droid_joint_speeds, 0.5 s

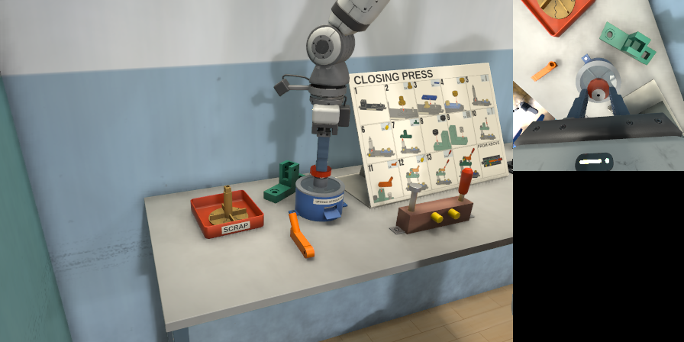R joints -2 27 117 0 36 157, 523 13 113, 0 0 -100, 41 -91 0, 38. Torso joints 336. Camera 229 680 408, 51 -76 -40, -83 -56 0

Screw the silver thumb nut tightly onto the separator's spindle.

[0.08, -0.30, 0.12, 0.30, 0.02, -0.53, 0.66, 0.000]
